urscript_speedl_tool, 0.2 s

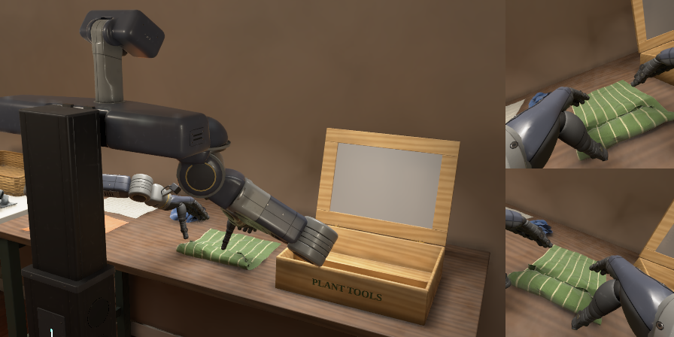R -46 618 1531, -24 91 34, 45 -21 87, 96, tips 15 -12 123, 21 101 126, 4 106 125, -13 107 121, -28 104 102. L -172 614 1604, 44 90 2, -45 24 -86, 96, tips 15 12 123, 21 -106 124, 4 -106 126, -12 -107 122, -28 -104 102. Base. Camera 1538, 1 25 97, 100 -2 0

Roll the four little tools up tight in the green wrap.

speedl(in_tool([0.000, 0.000, 0.000, 0.00, 0.00, 0.00]), a=5) # right
rq_move(0) # right
set_thumb([0.000, 0.000, 0.000]) # right
set_index([0.000, 0.000, 0.000]) # right
set_middle([0.000, 0.000, 0.000]) # right
set_ring([0.000, 0.000, 0.000]) # right
set_little([0.000, 0.000, 0.000]) # right
speedl(in_tool([-0.007, 0.031, 0.004, -0.11, -0.05, -0.11]), a=5) # left
rq_move(0) # left
set_thumb([0.000, 0.000, 0.000]) # left
set_index([0.000, 0.000, 0.000]) # left
set_middle([0.000, 0.000, 0.000]) # left
set_ring([0.000, 0.000, 0.000]) # left
set_little([0.000, 0.000, 0.000]) # left
set_base([0.000, 0.000, 0.00])
